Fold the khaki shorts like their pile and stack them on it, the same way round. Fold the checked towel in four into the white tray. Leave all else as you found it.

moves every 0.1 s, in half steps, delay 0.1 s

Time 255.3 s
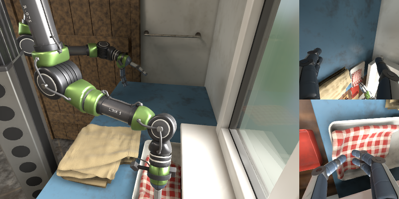C529 R512633344503598520512480597013t500484645i512515646m488514646e434553378 L481597487554582481578443473126t500575645i512426647m488426647e358547470

R504500539498500502500
R503500541
R503498541496500500500
R503498541496500500500
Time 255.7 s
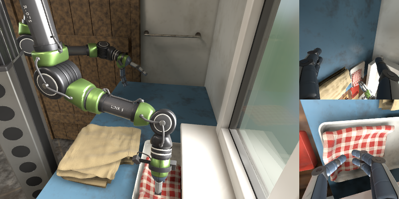C529 R512634350502598518512482598013t500484645i512515646m488514646e433553378 L481597487554582481578443473126t500575645i512426647m488426647e358547470

R503500541496500500500
R503502543496500500500
R503506545496500502500
R503508545496500502500
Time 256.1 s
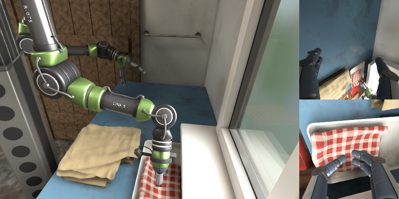C529 R513634357502599516512484598013t500484645i512515646m488514646e432553379 L481597487554582481578443473126t500575645i512426647m488426647e358547470

R503512543496500502500
R502514536496500500500
R503518530496500500500
R501522522
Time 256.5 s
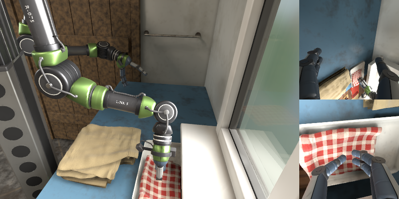C529 R514636363501599513513487598013t500484645i512515646m488514646e433553379 L481597487554582481578443473126t500575645i512426647m488426647e358547470

R502526518
R501524510
R499520506
R498514504
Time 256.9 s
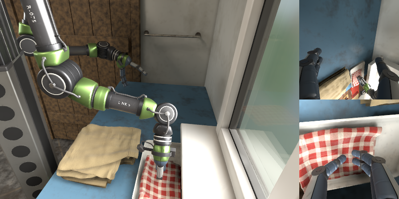C529 R514640366501599512513488598013t500484645i512515646m488514646e434553379 L481597487554582481578443473126t500575645i512426647m488426647e358547470

R498510504
R498506504
R499504506
R499502508
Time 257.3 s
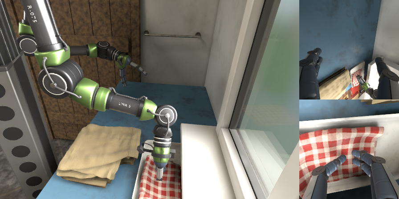C529 R514642367502599512513488598013t500484645i512515646m488514646e435553379 L481597487554582481578443473126t500575645i512426647m488426647e358547470

R500500514
R500498518
R501498522
R503498525
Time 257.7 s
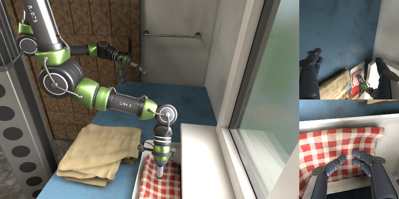C529 R514642369501599512513488598014t500484645i512515646m488514646e436553380 L481597487554582481578443473126t500575645i512426647m488426647e358547470

R503498525
R503498525
R501498524
R501500524
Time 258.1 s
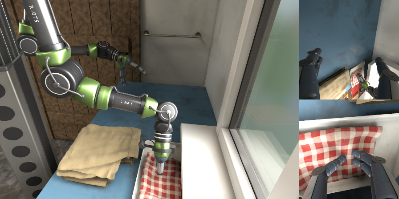C529 R515642373502599512513488598014t500484645i512515646m488514646e436553380 L481597487554582481578443473126t500575645i512426647m488426647e358547470

R501500524
R501500524
R501498522
R500498520
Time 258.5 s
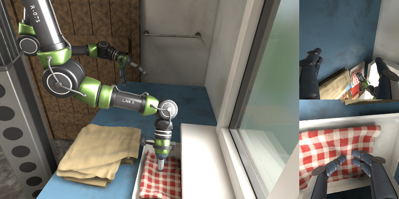C529 R516642377502599512513488598014t500484645i512515646m488514646e437553380 L481597487554582481578443473126t500575645i512426647m488426647e358547470

R500498516t500501500
R499496510
R499492506
R500484504
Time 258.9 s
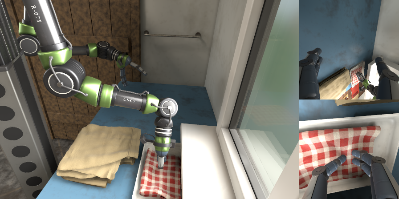C529 R516642379501599512513488598013t500485645i512515646m488514646e437553381 L481597487554582481578443473126t500575645i512426647m488426647e358547470

R498476502
R498466500
R498460498t500499500
R498452496
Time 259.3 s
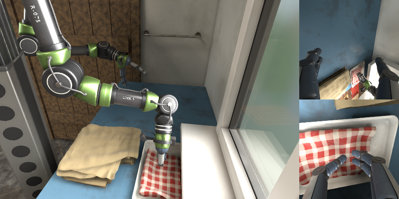C529 R516638379502599512513488598013t500485645i512515646m488514646e436553381 L481597487554582481578443473126t500575645i512426647m488426647e358547470

R497450494
R497462494
R496478496
hold
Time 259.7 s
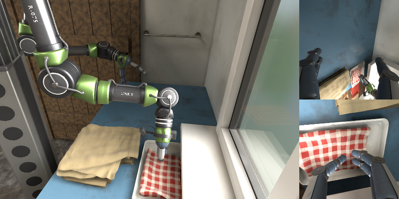C529 R516631379502599512513488598014t500484645i512515646m488514646e434553380 L481597487554582481578443473126t500575645i512426647m488426647e358547470

hold
hold
R498498500t500496500i500505500m500505500
R498496498t500487500i500513500m500513500
R496494498502500498500t500479500i500521500m500521500
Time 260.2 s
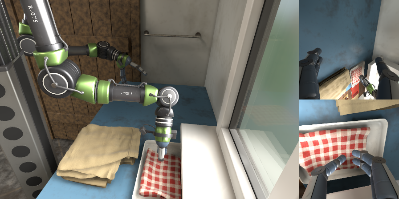C529 R516631378501599512513488598018t500482645i512517646m488516646e434553380 L481597487554582481578443473126t500575645i512426647m488426647e358547470

R494490495506502499500t500475500i500525500m500526500
R493488493508502499500t500473500i500527500m500528500
R493484491510502497500t500473500i500528500m500528500
R491482491512500497500t500474500i500528500m500524500
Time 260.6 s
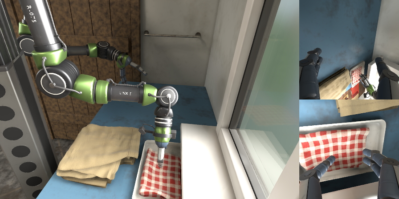C529 R515629378502599515513485598077t500452646i512546647m488546647e433553380 L481597487554582481578443473126t500575645i512426647m488426647e358547470

R487480488512500497500t500480500i500520500m500520500
R485478488514502498500t500487500i500514500m500514500
R485476488515502496500t500492499i500507499m500509499
R485474488515502496500
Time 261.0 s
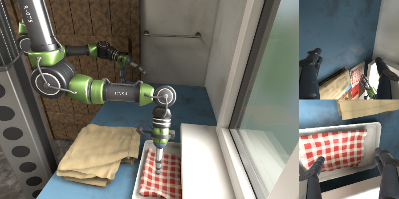C529 R514626376504597522513478597126t500428646i512572647m488571647e429553380 L481597487554582481578443473126t500575645i512426647m488426647e358547470

R485474488515502496500
R483474488514502498500i500501500m500501500
R483474488514502498500
R481474488514502498500
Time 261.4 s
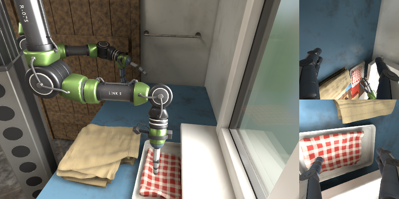C529 R512622375506595530514469594126t500425645i512574646m488574646e426553380 L481597487554582481578443473126t500575645i512426647m488426647e358547470

R481474488517502496500
R481472488515502496500
R481472490515502496500
R479472490515504496500
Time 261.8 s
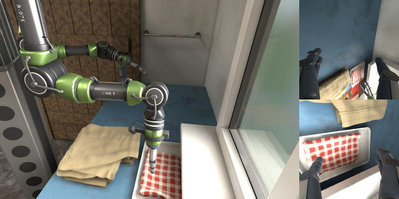C529 R509618373508592538514461591126t500425645i512574647m488574647e422553380 L481597487554582481578443473126t500575645i512426647m488426647e358547470

R479472488513504495500
R477472487513506493500
R477470489513506493500
R475470489513506493500
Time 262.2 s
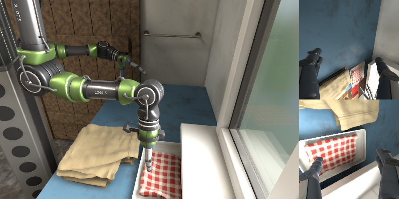C529 R506613371512589544515454588126t500425645i512574647m488574647e419552382 L481597487554582481578443473126t500575645i512426647m488426647e358547470

R475470489513506493500
R473470489513506493500
R473468489513506493500
R471468491513506493500
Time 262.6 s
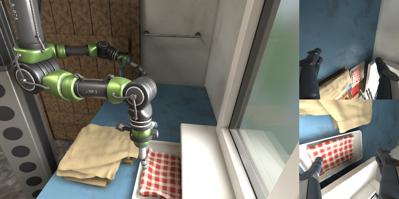C529 R502609369516585550517448584126t500425645i512574647m488574647e415552384 L481597487554582481578443473126t500575645i512426647m488426647e358547470

R469468490513504493500
R469468490513506493500
R469466490513506493500
R469466490513506493500
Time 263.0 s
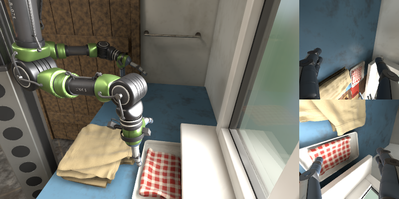C529 R498604368521581555517441579126t500425645i512574647m488574647e411551387 L481597487554582481578443473126t500575645i512426647m488426647e358547470

R467466490513504493500
R467466490513504493500
R467466490513506493500
R467468490511506493500
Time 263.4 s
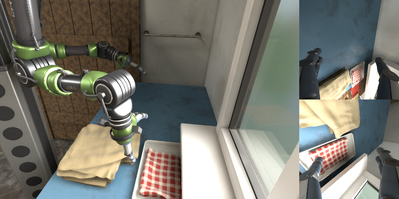C529 R493598367526576560517435574126t500425645i512574647m488574647e409550391 L481597487554582481578443473126t500575645i512426647m488426647e358547470

R471472493511506495500
R475476493509504495500
R480480496508502497500
R484486496
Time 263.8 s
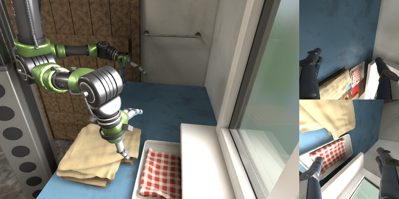C529 R488593365530571564517430570126t500425645i512574647m488574647e408549395 L481597487554582481578443473126t500575645i512426647m488426647e358547470

R488490497
hold
hold
hold
